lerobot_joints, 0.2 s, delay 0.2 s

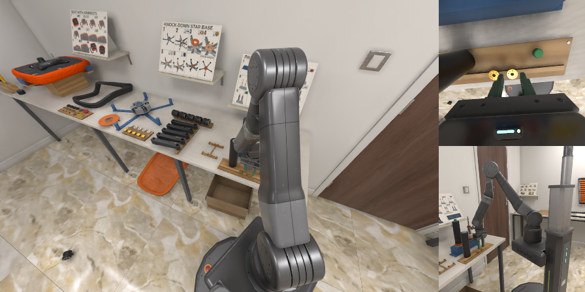R joints -57 47 105 0 28 34, 335 307 45, 0 0 -100, 38 -92 0, 35. Torso joints 451. Base. Camera -114 61 744, 47 51 -72, 73 -68 0
{"j1.pos": -57.1, "j2.pos": 47.1, "j3.pos": 105.0, "j4.pos": 0.3, "j5.pos": 27.7, "j6.pos": 34.5, "grip.pos": 32, "t1.pos": 451.0, "forward.pos": 0.0, "left.pos": 0.0, "turn_left.pos": 0.0}

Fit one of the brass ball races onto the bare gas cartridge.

{"j1.pos": -57.0, "j2.pos": 48.4, "j3.pos": 104.8, "j4.pos": 0.3, "j5.pos": 26.6, "j6.pos": 34.4, "grip.pos": 32, "t1.pos": 451.0, "forward.pos": 0.0, "left.pos": 0.0, "turn_left.pos": 0.0}
